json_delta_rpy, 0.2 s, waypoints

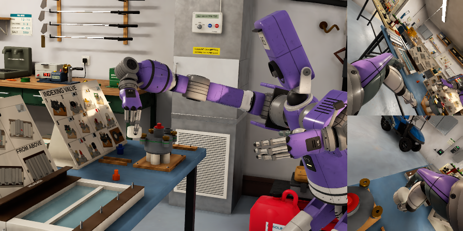R 665 -155 1031, 0 0 -100, 18 98 0, 27, tips 15 17 124, 15 73 125, 6 45 63, -10 42 56. L 421 284 1081, 33 -93 -18, -92 -36 17, 96, tips 15 12 123, 21 -106 124, 4 -106 125, -13 -107 122. Base. Camera 1173 1318 1373, -40 -90 -18, -92 40 3

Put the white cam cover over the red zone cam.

{"right": {"position": {"x": -29.1, "y": -14.3, "z": 32.7}, "rotation": {"roll": -0.1, "pitch": 0.2, "yaw": 0.0}, "grip": 0.12, "thumb": {"thumb_x": 1.0, "thumb_y": 17.1, "thumb_z": -3.1}, "index": {"index_x": 2.0, "index_y": -17.9, "index_z": -4.0}, "middle": {"middle_x": 0.0, "middle_y": -0.5, "middle_z": 0.6}, "ring": {"ring_x": 0.0, "ring_y": 0.0, "ring_z": -0.1}}, "left": {"position": {"x": -0.3, "y": -0.5, "z": 0.1}}, "base": {"forward": 0.1, "left": 0.1, "turn_left": 0.0}}
